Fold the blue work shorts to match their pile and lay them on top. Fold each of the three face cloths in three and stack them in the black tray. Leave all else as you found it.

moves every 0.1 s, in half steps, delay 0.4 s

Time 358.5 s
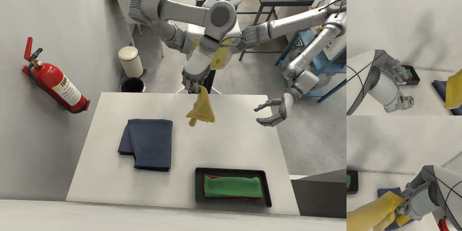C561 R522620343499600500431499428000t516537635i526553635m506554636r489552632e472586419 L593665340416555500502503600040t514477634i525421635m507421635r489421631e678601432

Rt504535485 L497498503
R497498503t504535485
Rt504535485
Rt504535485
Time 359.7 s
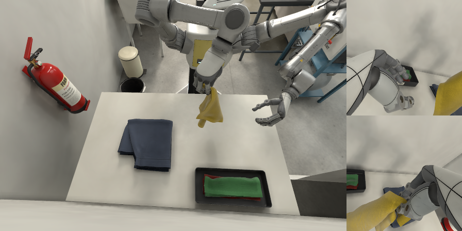C561 R528622343500600500431500428000t516537635i526553635m506554636r489552632e476586417 L591664340414550498498500600040t514477634i525421635m507421635r489421631e676599432

Rt504535485
Rt504535485
Rt504535485
Rt504535485
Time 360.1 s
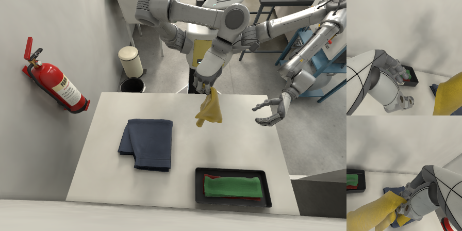C561 R528622343500600500431500428000t516537635i526553635m506554636r489552632e476586417 L591664340414550498498500600040t514477634i525421635m507421635r489421631e676599432

Rt504535485
Rt504535485
Rt504535485
Rt504535485
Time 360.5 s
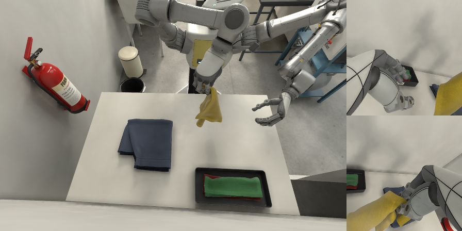C561 R528622343500600500431500428000t516537635i526553635m506554636r489552632e476586417 L591664340414550498498500600040t514477634i525421635m507421635r489421631e676599432

Rt504535485
Rt504535485
Rt504535485
Rt504535485
